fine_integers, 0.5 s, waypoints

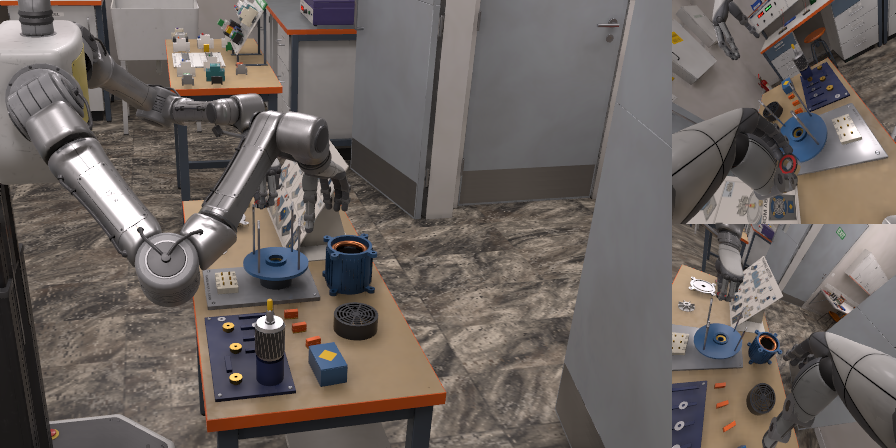R 590 -250 307, 0 0 -100, 62 79 0, 104, tips 9 -10 133, 25 112 135, 7 113 135, -11 113 131. L 518 126 182, 0 0 -100, -33 94 0, 27, tips 15 -27 134, 26 -71 136, 7 -71 135, -11 -47 60. Base. Camera 289 -1644 963, 21 88 -43, 98 -22 4
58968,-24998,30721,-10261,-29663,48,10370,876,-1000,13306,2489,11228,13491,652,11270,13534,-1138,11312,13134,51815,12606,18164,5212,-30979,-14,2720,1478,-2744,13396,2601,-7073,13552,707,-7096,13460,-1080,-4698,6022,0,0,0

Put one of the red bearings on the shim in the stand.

58968,-24998,30721,-10259,-29658,17,10370,877,-993,13308,2491,11222,13493,655,11266,13535,-1140,11305,13136,53761,2951,17164,5472,-30942,50,1283,1572,-4067,13112,2472,-6279,13349,682,-6675,13349,-1078,-4626,6055,6,14,2
